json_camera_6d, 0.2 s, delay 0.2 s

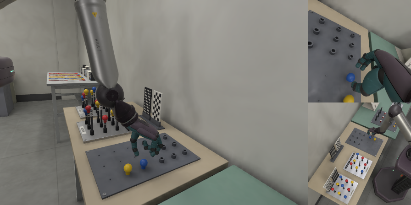R -32 172 540, -7 96 28, 97 1 23, 38, tips 14 20 124, 24 73 125, 6 73 125, -10 40 66, -22 39 59. Base. Camera 1208, 8 -96 -27
{"arm": {"position": [-0.032, 0.172, 0.540], "rotation": [-0.215, -0.288, 0.933, 0.974, 0.009, 0.227], "gripper": 0.038, "thumb": [0.014, 0.020, 0.124], "index": [0.024, 0.073, 0.125], "middle": [0.006, 0.073, 0.125], "ring": [-0.010, 0.040, 0.066], "little": [-0.022, 0.039, 0.059]}, "base": [0.000, 0.000, 0.000]}

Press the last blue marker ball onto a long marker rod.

{"arm": {"position": [-0.035, 0.187, 0.545], "rotation": [-0.216, -0.287, 0.933, 0.974, 0.008, 0.228], "gripper": 0.038, "thumb": [0.015, 0.020, 0.124], "index": [0.024, 0.073, 0.125], "middle": [0.006, 0.073, 0.125], "ring": [-0.010, 0.040, 0.066], "little": [-0.022, 0.039, 0.059]}, "base": [0.000, 0.000, 0.000]}
